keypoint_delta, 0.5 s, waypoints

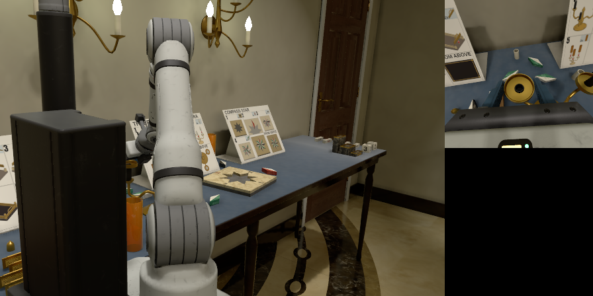R -297 364 1281, -54 61 58, 72 -2 69, 59. Base. Camera 1333, 1 23 97, 100 -4 0

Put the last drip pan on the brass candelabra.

R500534500503502503497502497 B500500500
